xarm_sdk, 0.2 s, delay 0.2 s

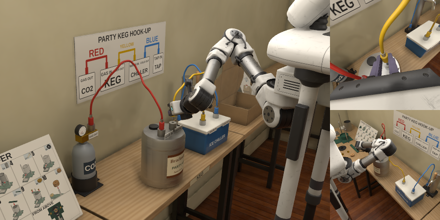R 613 136 286, 77 -34 -53, -40 -92 1, 18. Base. Camera -234 1215 828, 59 -72 -36, -76 -65 4
arm.set_servo_cartesian([612.7, 135.8, 285.6, 178.9, -57.8, -22.5])
arm.set_gripper_position(136)
base.move(0.0, 0.0, 0.0)

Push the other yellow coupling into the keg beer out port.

arm.set_servo_cartesian([609.9, 135.8, 271.7, 178.7, -57.8, -22.3])
arm.set_gripper_position(4)
base.move(-0.1, 0.0, 0.0)
